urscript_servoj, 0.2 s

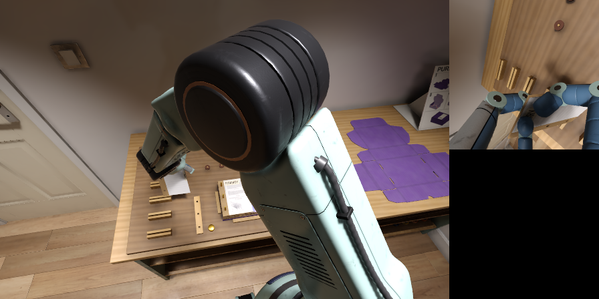R joints -41 32 113 -84 27 -51, 491 299 176, 60 -3 -80, -78 20 -59, 22, tips 0 18 128, 16 11 105, -16 11 107. Torso joints 319. Base. Head -9 52. Camera 43 199 765, 61 -9 -78, -15 -99 0
servoj([-0.7232, 0.5641, 1.9658, -1.4736, 0.4735, -0.8875])
rq_move(216)
set_thumb([0.000, 0.018, 0.128])
set_index([0.016, 0.011, 0.105])
set_middle([-0.016, 0.011, 0.107])
set_torso([0.319])
set_base([0.000, 0.000, 0.0000])
set_head([-0.1489, 0.9002])

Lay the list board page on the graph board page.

servoj([-0.6384, 0.5437, 1.9539, -1.0451, 0.4141, -1.3468])
rq_move(203)
set_thumb([0.000, 0.029, 0.111])
set_index([0.016, 0.009, 0.109])
set_middle([-0.016, 0.009, 0.108])
set_base([0.000, 0.000, -0.0001])
